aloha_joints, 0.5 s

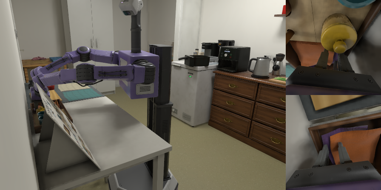R joints 102 18 57 61 -47 -76 -45, 655 -143 36, 13 2 -99, -97 -22 -13, 30. L joints 94 4 69 56 -52 -61 -16, 638 -67 41, 20 -36 -91, 97 21 13, 30. Torso joints 659. Base. Camera 392 1201 503, -29 -91 -31, -95 31 1
[1.646, 0.062, 1.207, 0.969, -0.911, -1.057, -0.285, 0.32, 1.781, 0.309, 0.995, 1.057, -0.814, -1.330, -0.778, 0.32, 0.659, 0.000, 0.000, 0.000]

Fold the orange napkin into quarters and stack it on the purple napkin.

[1.765, 0.115, 1.225, 1.108, -0.906, -1.103, -0.173, 0.32, 1.917, 0.374, 0.987, 1.194, -0.775, -1.380, -0.716, 0.32, 0.659, 0.000, 0.000, 0.000]
